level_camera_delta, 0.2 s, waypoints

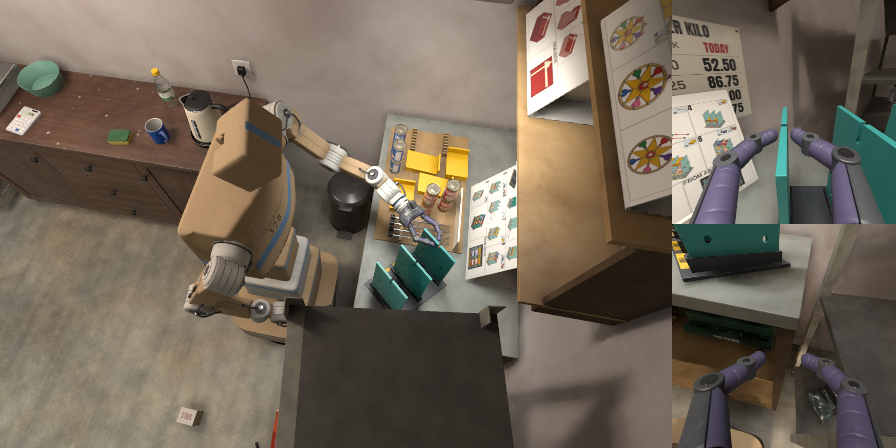R -10 1514 322, 85 52 -5, -2 -6 -100, 40, tips 0 -29 146, 0 28 147. L 314 1242 540, 61 5 -79, -79 0 -61, 14, tips 0 16 146, 0 -15 146. Base. Camera 2306, -1 90 44, 100 1 0

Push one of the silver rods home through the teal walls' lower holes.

R500500500500500500501t500501500i500501499 L498491503500500500501i500501500 B500500500
